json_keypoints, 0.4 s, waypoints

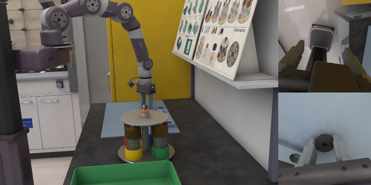R 373 -477 22, 0 0 -100, 53 85 0, 40. L 413 4 231, 0 0 -100, 0 -100 0, 94. Base. Camera -1024 -873 442, 93 29 -23, 29 -96 -4
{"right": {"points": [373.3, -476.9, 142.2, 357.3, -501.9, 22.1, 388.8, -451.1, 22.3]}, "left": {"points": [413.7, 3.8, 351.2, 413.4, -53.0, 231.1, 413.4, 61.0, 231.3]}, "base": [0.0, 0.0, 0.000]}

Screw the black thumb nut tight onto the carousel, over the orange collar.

{"right": {"points": [360.2, -481.0, 175.8, 347.6, -502.1, 55.7, 372.2, -458.9, 55.8]}}
